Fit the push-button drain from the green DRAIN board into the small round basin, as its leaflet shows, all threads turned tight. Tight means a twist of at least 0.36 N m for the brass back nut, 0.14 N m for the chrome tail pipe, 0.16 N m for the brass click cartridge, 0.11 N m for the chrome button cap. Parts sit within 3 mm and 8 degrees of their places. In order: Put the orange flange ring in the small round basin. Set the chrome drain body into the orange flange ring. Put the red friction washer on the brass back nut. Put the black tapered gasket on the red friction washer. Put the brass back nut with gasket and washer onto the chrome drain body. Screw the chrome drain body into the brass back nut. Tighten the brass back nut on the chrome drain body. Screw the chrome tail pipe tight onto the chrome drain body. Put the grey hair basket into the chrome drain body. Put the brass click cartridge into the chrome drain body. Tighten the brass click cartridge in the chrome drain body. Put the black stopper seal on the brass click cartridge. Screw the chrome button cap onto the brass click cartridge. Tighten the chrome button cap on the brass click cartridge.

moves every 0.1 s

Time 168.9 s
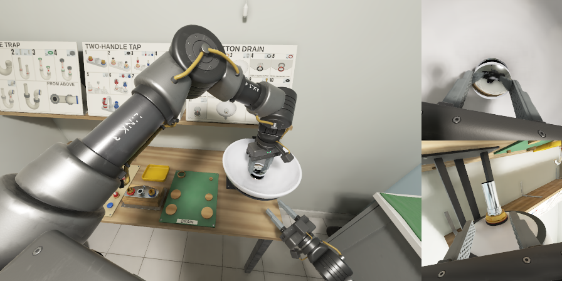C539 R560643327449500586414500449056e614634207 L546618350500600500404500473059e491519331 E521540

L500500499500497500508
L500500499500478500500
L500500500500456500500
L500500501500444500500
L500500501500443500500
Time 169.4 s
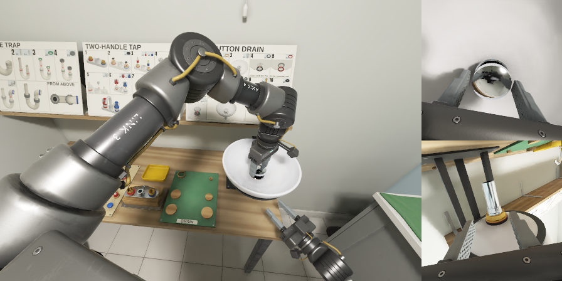C539 R559643327449500586414500449056e613634208 L546618350500600500429500430067e490523333 E521540

L500500500500442500500
L500500499500441500500
L500500499500442500500
L499500500500442500500
L499500501500442500500e498508504
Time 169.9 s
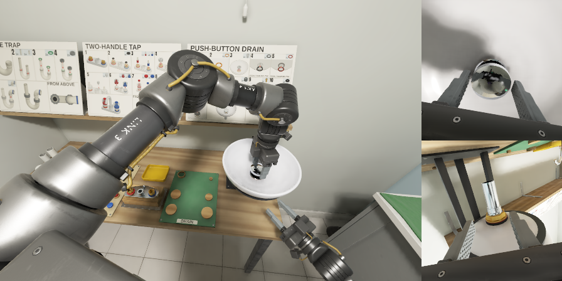C539 R559643327449500586414500449056e613634208 L546618350500600499524499403067e488530337 E521540

L500500500500443500500e500500500
L500500499500443501500e501497498
L500500499500442501500e500501500
L500499500500442500500e500499500
L500500501500441500500
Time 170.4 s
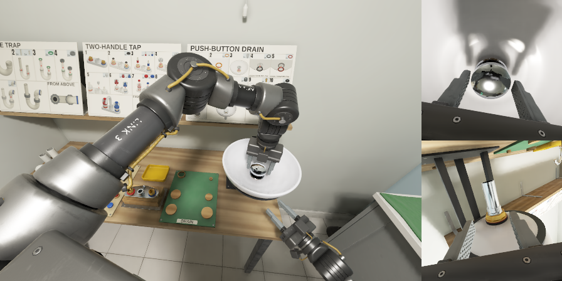C539 R559643328449500586414500449056e613634208 L546618350500600499596500470067e488530337 E521540

L499500500500442500500e501500500
L500500500500442500500e501497499
L500499500501441500500e501498499
L500500499500442500500e501501500
L500500499500442500500e501499499
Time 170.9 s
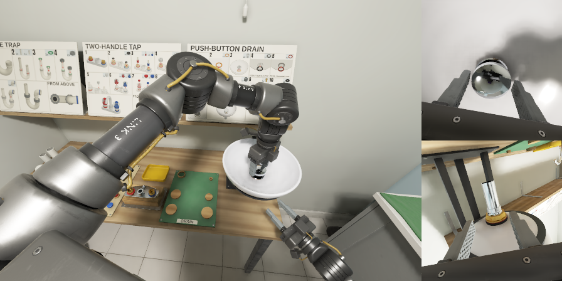C539 R559643328449500586414500449056e613634208 L546618350501600500574499567067e488530337 E521540

L499500500500442500500e501500500
L499500500500443500500e501500500
L500500500500446500485e501498499
L500500500500465500500
L500500500500491500500
